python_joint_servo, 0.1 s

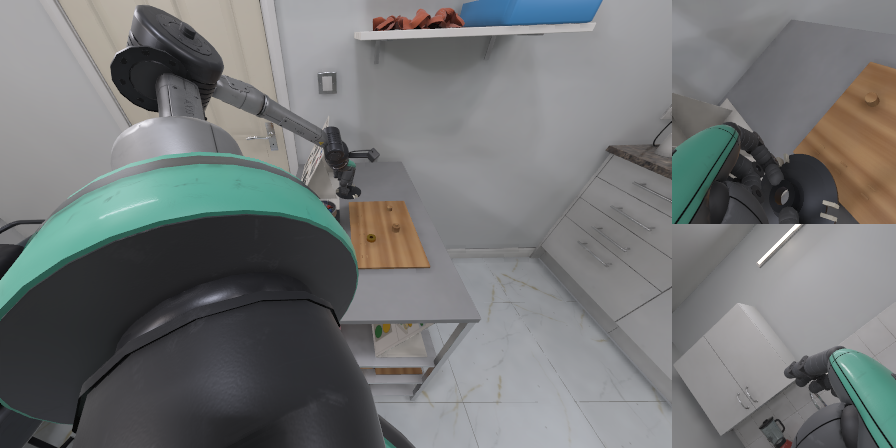R joints 49 12 7 128 13 -70 74, 510 -246 642, 82 57 4, 51 -76 40, 96, tips 15 -12 123, 21 106 124, 4 106 125, -13 107 122, -28 104 102. L joints 10 117 -44 99 -107 30 -113, 369 641 165, -1 0 -100, -69 -72 0, 11, tips 18 -28 107, 18 -64 107, 6 -45 63, -10 -43 56, -22 -41 51. Torso joints 351. Base. Head 63 40. Camera 53 76 568, 33 69 -65, 89 -45 -3
right.servo_j([0.864, 0.218, 0.122, 2.232, 0.230, -1.225, 1.297])
right.gripper.move(0.096)
right.move_thumb(0.015, -0.012, 0.123)
right.move_index(0.021, 0.106, 0.124)
right.move_middle(0.004, 0.106, 0.125)
right.move_ring(-0.013, 0.107, 0.122)
right.move_little(-0.028, 0.104, 0.102)
left.servo_j([0.181, 2.036, -0.775, 1.728, -1.867, 0.530, -1.969])
left.gripper.move(0.011)
left.move_thumb(0.018, -0.028, 0.107)
left.move_index(0.018, -0.064, 0.107)
left.move_middle(0.006, -0.045, 0.063)
left.move_ring(-0.010, -0.043, 0.056)
left.move_little(-0.022, -0.041, 0.051)
torso.move(0.351)
base.move(0.000, 0.000, 0.000)
head.move(1.103, 0.690)

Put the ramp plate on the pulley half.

right.servo_j([0.864, 0.218, 0.122, 2.231, 0.230, -1.225, 1.297])
left.servo_j([0.217, 2.096, -0.945, 1.712, -1.797, 0.387, -2.039])
left.gripper.move(0.000)
left.move_thumb(0.017, -0.032, 0.105)
left.move_index(0.019, -0.059, 0.105)
left.move_middle(0.006, -0.044, 0.063)
left.move_ring(-0.010, -0.043, 0.055)
left.move_little(-0.021, -0.041, 0.051)
